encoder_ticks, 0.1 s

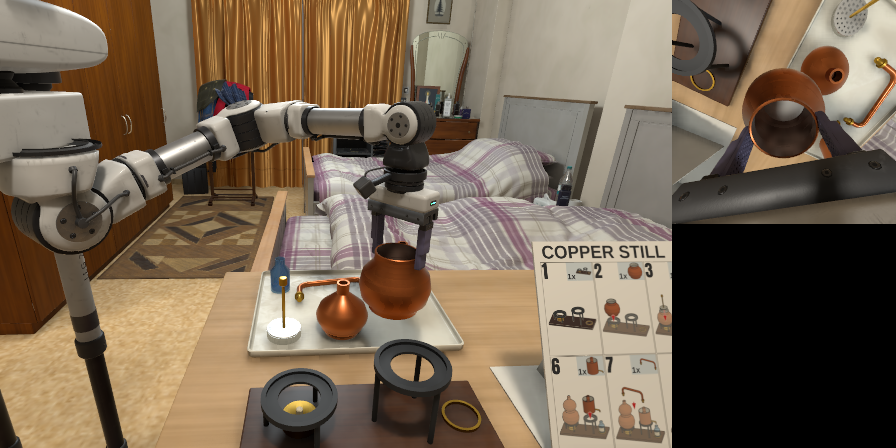R joints -56 108 85 92 73 94 94, 768 72 196, 1 1 -100, -75 66 0, 79. Torso joints 633. Base. Camera 667 -556 477, -1 94 -34, 100 3 3
1414,3273,3020,3096,2875,3114,3113,79,633,0,0,2048

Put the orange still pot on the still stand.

1411,3311,2988,3165,2825,3114,3015,69,632,0,0,2048
